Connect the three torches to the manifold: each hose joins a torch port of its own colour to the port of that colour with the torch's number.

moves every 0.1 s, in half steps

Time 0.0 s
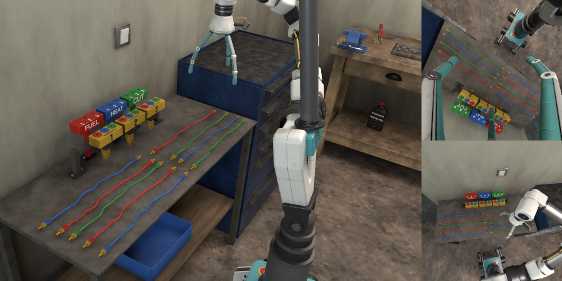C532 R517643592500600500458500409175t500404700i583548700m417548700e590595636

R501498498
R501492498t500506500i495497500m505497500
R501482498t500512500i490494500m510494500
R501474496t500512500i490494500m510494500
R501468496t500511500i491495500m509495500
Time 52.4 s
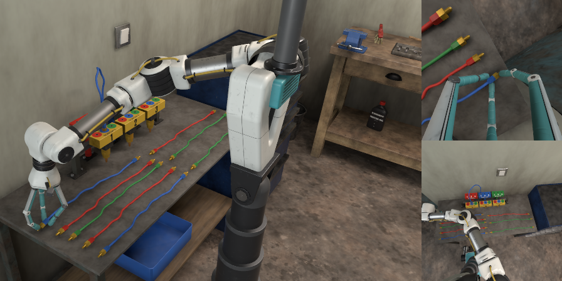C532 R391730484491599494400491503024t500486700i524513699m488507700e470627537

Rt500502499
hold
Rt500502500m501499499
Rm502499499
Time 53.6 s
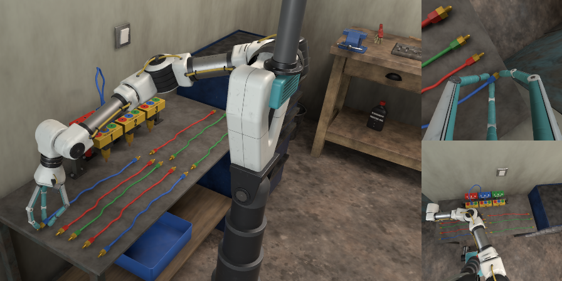C532 R391730484484598485401485503022t500487700i524514700m489506699e473629546

R511498512457498526500
R511498510457498526500t500498498m499500501
R511498510457496526500t500500499m500500501
R510500508457496526500t500501500m501500500
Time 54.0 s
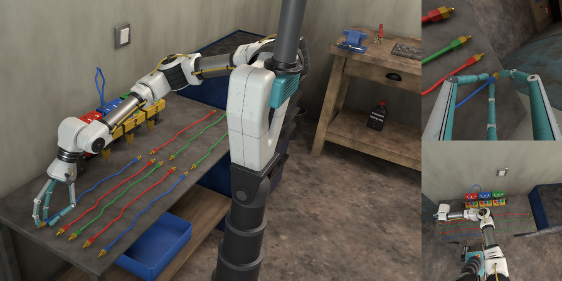C532 R392729485470587460405471508024t500486698i523513699m487507700e481634564

R508500508457496526500t500501501
R508502508457498526500
R506504509457498526500t500502502m501499499e558548544
R506506509457498526500m502498499
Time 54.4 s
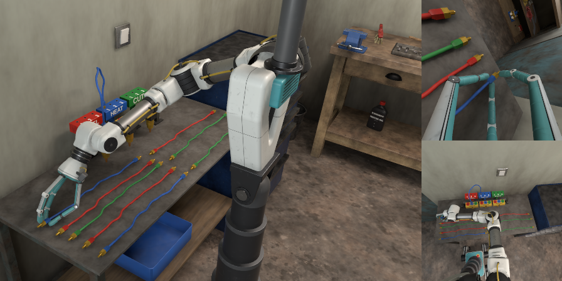C532 R392729485460570441409461514023t500487700i523513699m488507700e492643573

R506506507459498526500t500502501m502498498
R504506507461498526500m502498498
R503504505472500519500t500502498m502498499
Rt500502497
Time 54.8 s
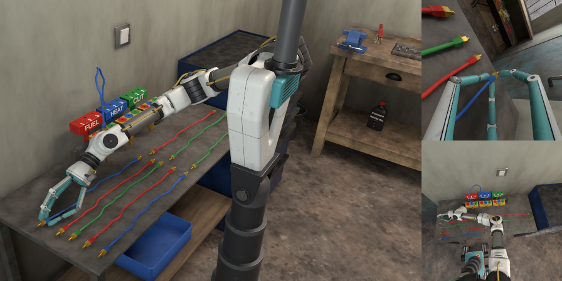C532 R392729486453552428414453522021t500488700i523513699m489506699e500652575

Rt500501496m501498501
Rt500500497m500499502
Rt500499499
hold
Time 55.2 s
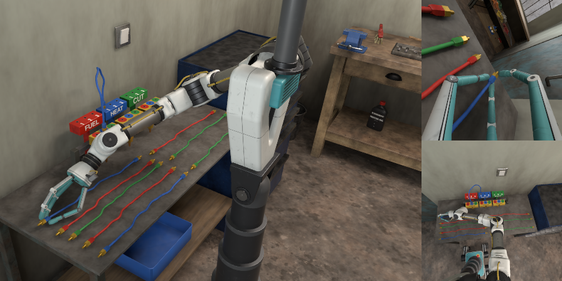C532 R392729486452550428415453523022t500487697i523513699m489506701e502654575

Rt500499503m500501499
Rt500500503
R501496496
Rt500501500
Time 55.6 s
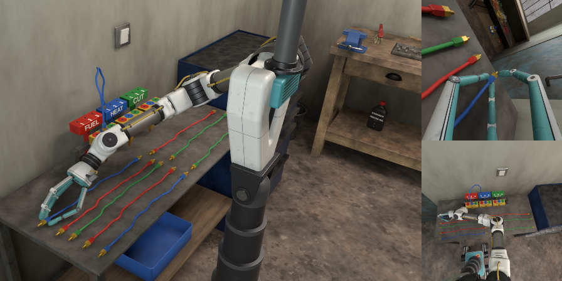C532 R392729486453550428415453523023t500486700i523513699m488507700e502654575

R501496494
hold
R503498495
hold
hold
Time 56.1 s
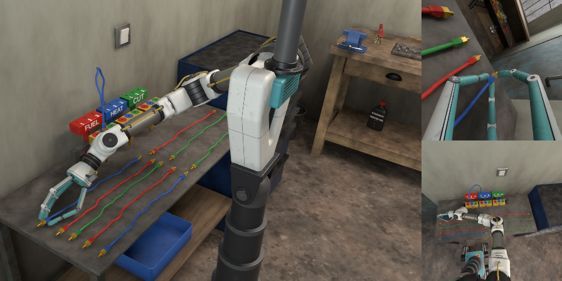C532 R392729485453550428415453523023t500487700i523513699m488507700e501654575

R501498498
Rt500502500i495497500m502499500
R501496498i490494500
Ri490494500
R501498498t500503499i499499499m504497498
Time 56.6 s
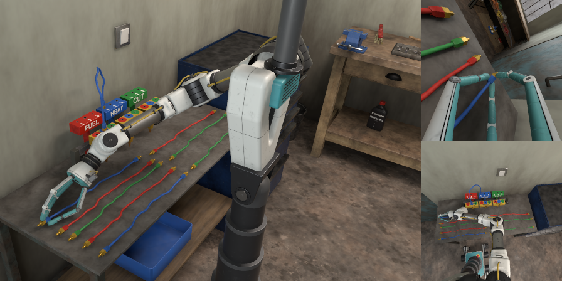C532 R392729485453550428415453523015t500488700i514508700m489507700e502654575

Rt500507497i497498497m510494496
R501498498t500510496i493496496m513492494
R501496496t500506498i496498499m508494497
R501494498t500507498i494497498m510492496
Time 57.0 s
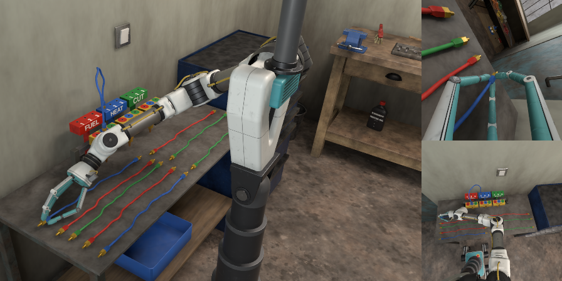C532 R392729485453550428415453523012t500490698i514508698m491506699e502654575

Rt500509497i492496497m512490495
Rt500510496i491495496m513490494
Rt500511496i491495497m513489494
hold
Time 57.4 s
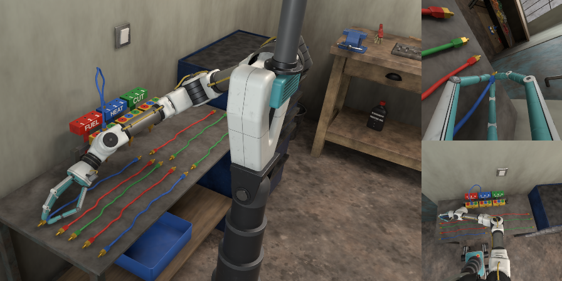C532 R392728485453550428415453523010t500490698i512507697m491506699e502654575

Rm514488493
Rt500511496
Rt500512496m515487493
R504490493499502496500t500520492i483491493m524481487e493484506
